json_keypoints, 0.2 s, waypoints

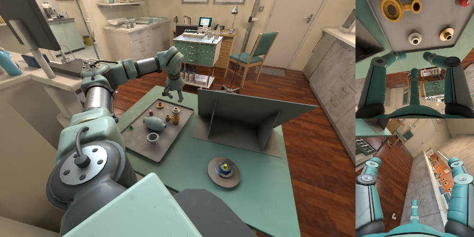R 295 -500 235, 90 43 -7, 42 -83 37, 142, tips 0 -82 147, 71 41 147, -71 41 147. L 484 559 133, 25 20 -95, -74 67 -6, 42, tips 0 29 147, 25 -15 147, -25 -15 147. Base. Head 50 42. Camera 77 64 547, 48 57 -67, 77 -64 0
{"right": {"points": [186.7, -551.2, 243.5, 260.5, -432.8, 204.9, 329.1, -566.8, 264.9], "thumb": [0.0, -81.8, 146.7], "index": [70.7, 40.8, 146.7], "middle": [-70.7, 40.8, 146.7]}, "left": {"points": [453.5, 534.7, 247.0, 460.9, 579.6, 131.7, 506.8, 538.0, 135.2], "thumb": [0.0, 28.9, 146.5], "index": [25.3, -14.7, 146.7], "middle": [-24.9, -14.6, 146.7]}, "base": [0.0, 0.0, 0.000], "head": [0.872, 0.734]}

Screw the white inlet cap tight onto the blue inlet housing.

{"right": {"points": [186.7, -551.1, 243.4, 260.6, -432.6, 205.0, 329.0, -566.8, 264.9]}, "left": {"points": [457.2, 545.3, 205.4, 463.3, 588.9, 89.5, 509.4, 548.0, 93.0], "thumb": [0.0, 28.4, 146.5], "index": [24.8, -14.3, 146.7], "middle": [-24.6, -14.2, 146.7]}, "head": [0.870, 0.734]}
